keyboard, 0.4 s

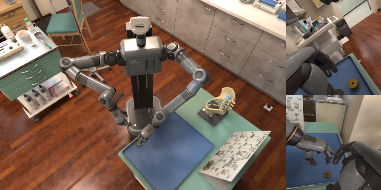R -136 1164 605, 43 89 17, 26 6 -96, 28, tips 17 16 108, 27 77 109, 6 43 74, -13 40 67. L -40 1283 528, -18 98 -9, 68 20 71, 38, tips 17 -20 124, 26 -74 125, 6 -74 125, -13 -40 67. Base. Camera 1389, -3 82 57, 100 3 0

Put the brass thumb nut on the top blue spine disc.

R> x1 L> a32 f22 s12 i2 e6 l8 x1
